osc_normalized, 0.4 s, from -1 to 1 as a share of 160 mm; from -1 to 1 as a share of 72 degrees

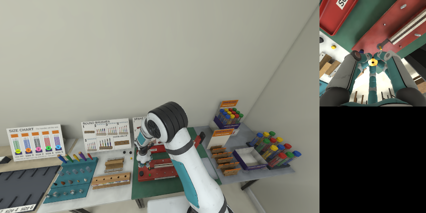R 435 241 131, 0 -2 -100, -99 12 0, 18, tips 0 -16 146, 16 -5 146, 11 14 146, -10 14 146, -16 -6 146. Base. Camera 28 178 956, 80 -9 -59, -11 -99 0

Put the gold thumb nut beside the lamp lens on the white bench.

[0.161, 0.391, -0.013, 0.011, -0.001, -0.586, 0.95, 0.000, 0.000, 0.000, 0.000, 0.000, 0.000, 0.000, 0.000, 0.000, 0.000, 0.000, 0.000, 0.000, 0.000, 0.000, 0.000, 0.000, 0.000]
